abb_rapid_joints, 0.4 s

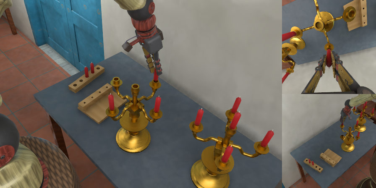R joints -12 5 32 96 -13 31 32, 626 93 1085, 30 -6 -95, 18 98 0, 17. Torso joints 294. Base. Camera 64 -450 1700, 48 53 -70, 77 -64 4
MoveAbsJ [-11.8,4.7,32.4,95.6,-12.9,31.2,32.1], vmax, fine, tool0;
g_MoveTo 16.6;
Set_torso [294.4];
Set_base [0.0,0.0,0.0];

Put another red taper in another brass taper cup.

MoveAbsJ [-11.7,5.3,32.2,95.1,-12.1,31.8,31.3], vmax, fine, tool0;
g_MoveTo 0.0;
Set_base [-0.1,0.0,0.0];
